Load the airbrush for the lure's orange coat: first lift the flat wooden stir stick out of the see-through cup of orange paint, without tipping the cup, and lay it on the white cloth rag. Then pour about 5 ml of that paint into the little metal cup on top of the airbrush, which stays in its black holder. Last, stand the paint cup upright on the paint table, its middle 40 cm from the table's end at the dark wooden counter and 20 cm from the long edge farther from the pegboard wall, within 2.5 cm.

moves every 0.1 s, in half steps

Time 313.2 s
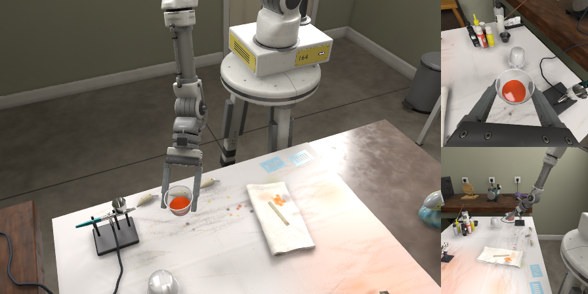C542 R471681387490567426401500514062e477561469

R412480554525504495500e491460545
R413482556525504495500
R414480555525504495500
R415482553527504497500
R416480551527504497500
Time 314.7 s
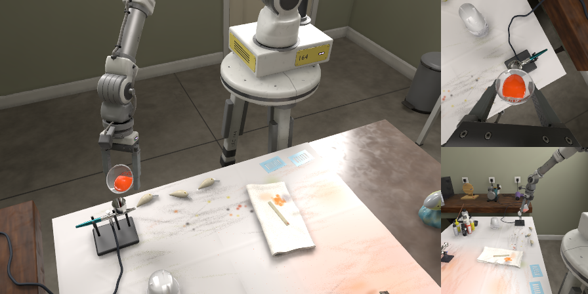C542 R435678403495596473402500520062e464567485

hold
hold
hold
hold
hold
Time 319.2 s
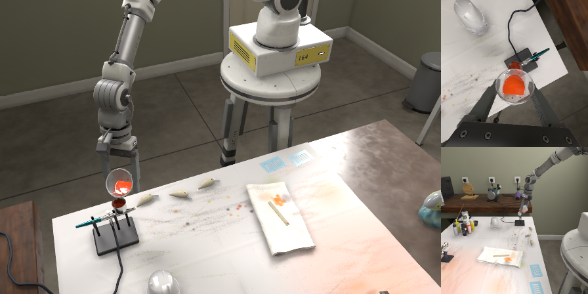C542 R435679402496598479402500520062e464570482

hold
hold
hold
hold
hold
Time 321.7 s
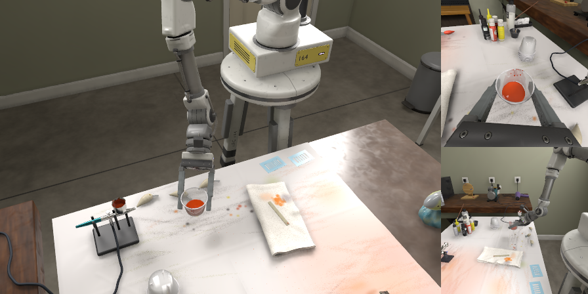C542 R481694396495558418400500507062e472573467

R552554485
R540556488494498501500
R526554494497500501500
R517544497
R511532498
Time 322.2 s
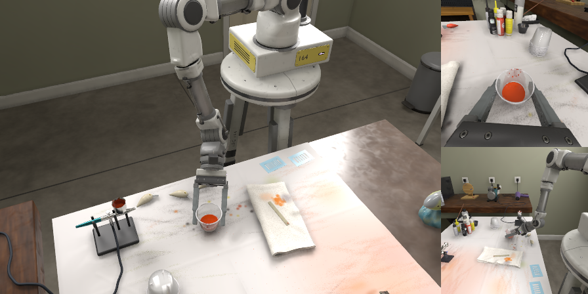C542 R489707394495555416400500506062e474589460

R506522499
R501512498
R500506500
hold
R500502500
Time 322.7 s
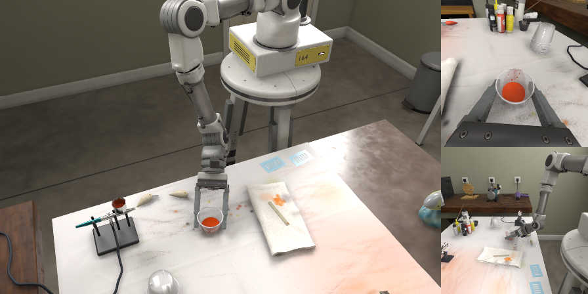C542 R489709394495555417400500506062e474592459

hold
hold
hold
R500500500500500500517
hold
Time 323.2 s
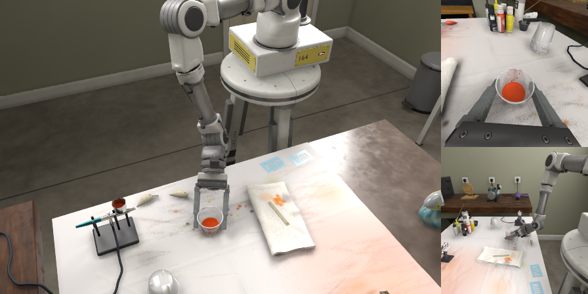C542 R489710394495555417400500506072e474592459

hold
hold
R499496504
R501492513e490490510
R500484524
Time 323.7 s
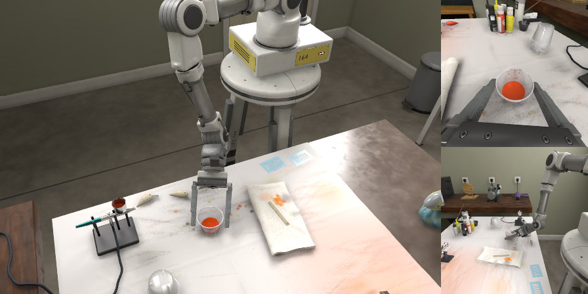C542 R489708395495555417400500506079e474591460

R504476537
R504464547
R504448551
R502434550
R502424543
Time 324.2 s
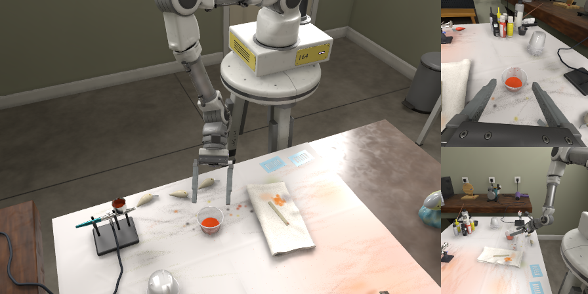C542 R490696407495555417400500506079e471581465

R502430536e500430532
R502446526e500446529
R501468516
hold
R500498500
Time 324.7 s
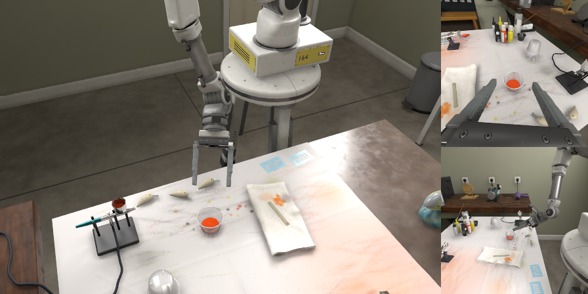C542 R490686412495555417400500506079e472569470

hold
hold
hold
hold
hold
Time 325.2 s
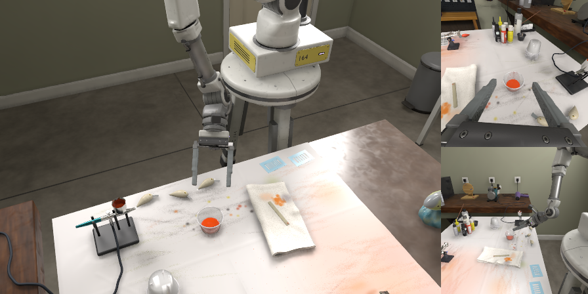C542 R490687412495555417400500506079e471569470

hold
hold
hold
hold
hold
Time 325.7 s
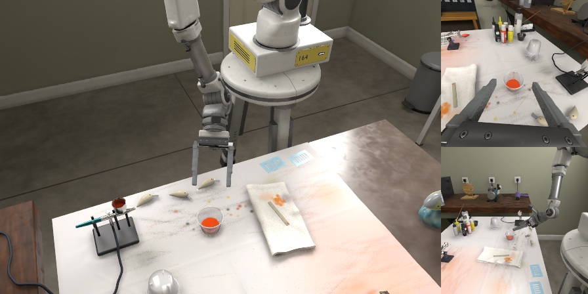C542 R490687412495555417400500506079e471569470

hold
hold
hold
hold
hold
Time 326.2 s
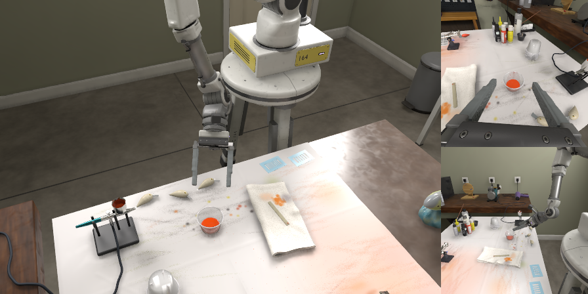C542 R490687412495555417400500506079e471569470

done
